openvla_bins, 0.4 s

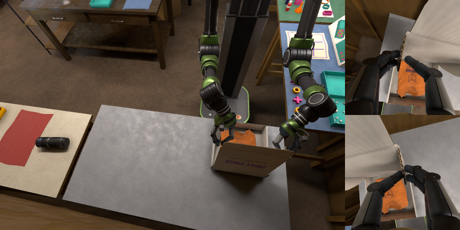R 218 122 868, -3 89 46, -95 -17 26, 0, tips 0 -5 144, 12 11 147, -12 14 147. L 474 156 823, -4 89 46, -100 -6 5, 10, tips 0 13 145, 12 -12 146, -12 -17 147. Base. Camera 1943, -9 -47 -88

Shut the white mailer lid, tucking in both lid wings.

131 128 127 128 128 128 0 128 128 128 128 127 128 128 127 128 125 128 129 128 128 128 0 128 128 128 128 130 127 128 127 128 128 128 128
